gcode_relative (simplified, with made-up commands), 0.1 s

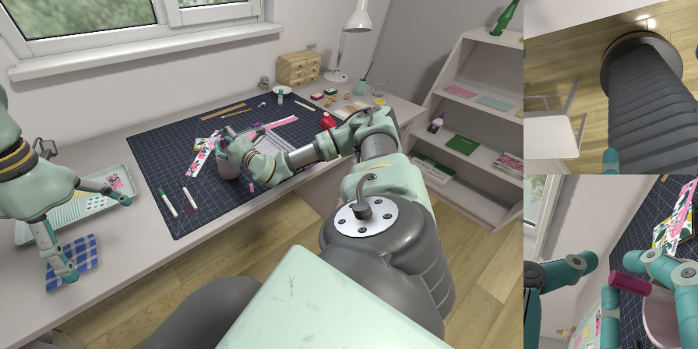R 570 -472 159, 98 -20 -9, -7 6 -100, 26, tips 0 -21 146, 18 11 147, -18 11 147. L 452 -30 268, 0 0 -100, 0 -100 0, 142, tips 0 82 147, 71 -41 147, -71 -41 147. Camera 77 -67 611, 44 -55 -71, -78 -62 0

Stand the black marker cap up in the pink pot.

T1 G91 G1 X0.8 Y1.4 Z10.7 A0.6 B3.1 C-0.2 S25.9
